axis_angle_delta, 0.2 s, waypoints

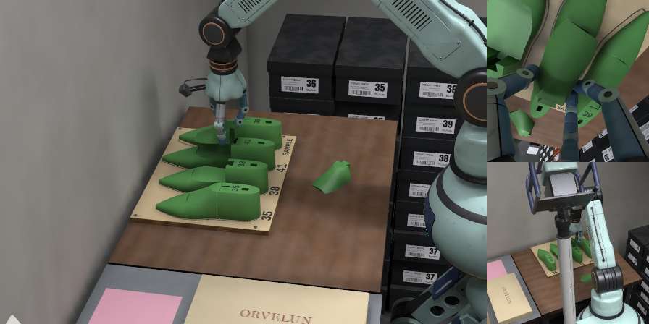R 516 -116 904, 0 -3 -100, -2 -100 3, 36, tips 0 -49 147, 8 13 149, -9 12 149. Base. Camera 113 1403 1858, 20 -81 -56, -98 -21 -4

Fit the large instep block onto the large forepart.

position: 0.0 -0.1 0.0; rotation: -0.50 -0.74 0.45 0.6; gripper: 2.1; thumb: 0.0 3.3 -0.9; index: -0.5 -2.1 -0.7; middle: 0.3 -2.0 -0.6
base: 0.0 0.0 0.0
